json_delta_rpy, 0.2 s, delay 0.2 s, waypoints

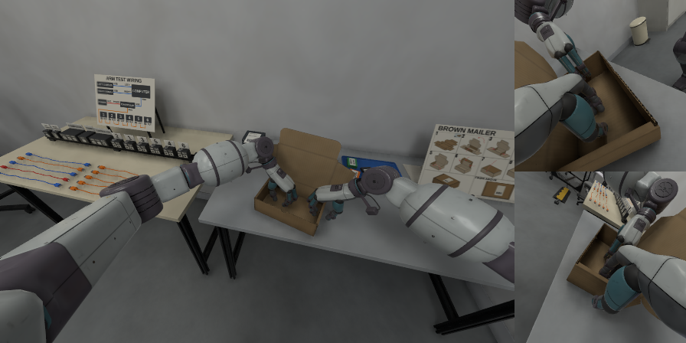R 684 -122 51, 0 1 -100, 26 97 1, 32, tips 21 32 153, 30 84 155, 6 85 154. L 737 47 22, -1 0 -100, 27 96 0, 27, tips 22 -35 152, 30 -80 154, 6 -84 154. Base. Camera 203 20 655, 73 18 -66, 24 -97 0

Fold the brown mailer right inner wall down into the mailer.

{"right": {"position": {"x": -20.1, "y": -5.9, "z": 53.5}, "rotation": {"roll": -0.1, "pitch": 0.2, "yaw": 0.0}, "thumb": {"thumb_x": -0.3, "thumb_y": -0.3, "thumb_z": 0.3}, "index": {"index_x": 0.0, "index_y": -0.2, "index_z": -0.1}, "middle": {"middle_x": 0.0, "middle_y": 0.1, "middle_z": 0.0}}, "left": {"position": {"x": -0.3, "y": 0.9, "z": -10.0}, "grip": 0.25, "thumb": {"thumb_x": -0.5, "thumb_y": 1.3, "thumb_z": 0.4}, "index": {"index_x": 0.1, "index_y": -3.4, "index_z": 0.3}, "middle": {"middle_x": 0.0, "middle_y": 0.2, "middle_z": 0.5}}}
